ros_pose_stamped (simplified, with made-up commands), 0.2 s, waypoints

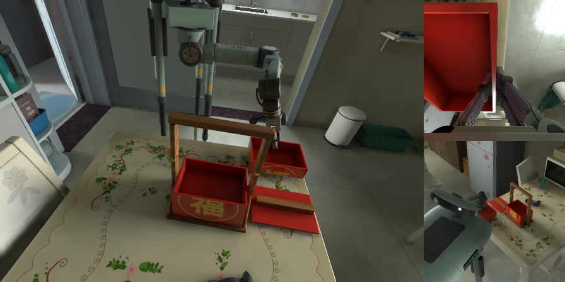R 696 259 813, 12 31 -94, -92 38 0, 5. Base. Camera 1245 -210 1346, -73 26 -63, 27 96 9
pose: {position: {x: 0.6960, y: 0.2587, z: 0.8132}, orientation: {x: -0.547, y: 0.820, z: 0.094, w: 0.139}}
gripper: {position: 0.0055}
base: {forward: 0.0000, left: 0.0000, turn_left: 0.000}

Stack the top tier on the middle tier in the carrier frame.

pose: {position: {x: 0.6954, y: 0.2476, z: 0.8602}, orientation: {x: -0.547, y: 0.820, z: 0.092, w: 0.140}}
gripper: {position: 0.0001}
base: {forward: -0.0001, left: 0.0001, turn_left: 0.000}
